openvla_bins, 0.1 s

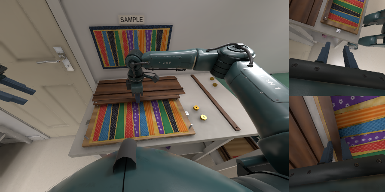R -35 13 503, 0 71 71, 11 70 -70, 21. L -388 0 314, 56 50 66, 20 69 -69, 35. Base. Head -8 45. Camera 415, 0 -71 -71

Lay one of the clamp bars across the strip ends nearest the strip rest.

128 131 131 128 128 128 41 128 128 128 128 128 128 81 128 128 128 128 128
